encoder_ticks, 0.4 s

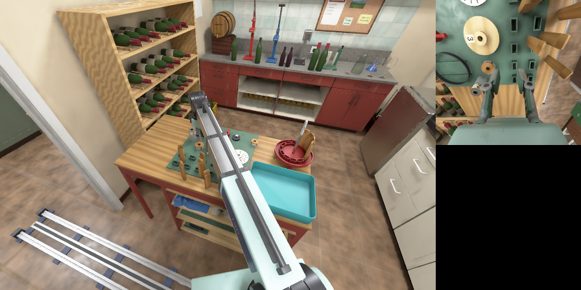R joints -11 98 140 143 -1 -98 131, 774 137 200, 1 -1 -100, -87 50 -1, 34. Torso joints 623. Base. Camera 37 157 828, 72 -11 -69, -15 -99 0
1923,3164,140,143,2038,934,3537,34,623,0,0,2048

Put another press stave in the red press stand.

1831,3151,153,155,2046,947,3568,34,623,0,0,2048
